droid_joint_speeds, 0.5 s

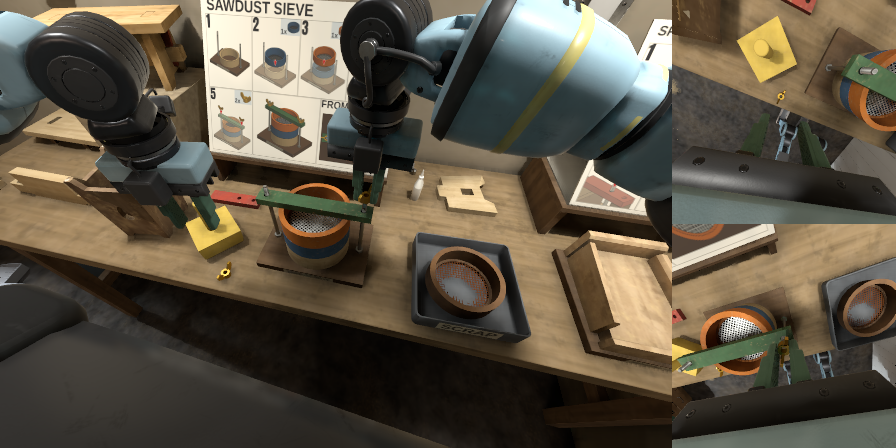R joints 127 2 -84 78 -85 97 -103, 502 57 961, 0 0 -100, 0 -100 0, 15. L joints -11 117 49 130 108 -80 71, 389 294 948, 0 0 -100, 23 -97 0, 40. Torso joints 355. Base. Camera 204 21 1250, 60 17 -78, 28 -96 0

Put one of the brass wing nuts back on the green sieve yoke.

[-0.01, 0.00, 0.00, 0.01, 0.00, 0.00, 0.00, 1.00, -0.45, 0.00, -0.20, 0.06, -0.55, 0.38, 0.24, 0.64, 0.003, 0.000, 0.000, 0.000]
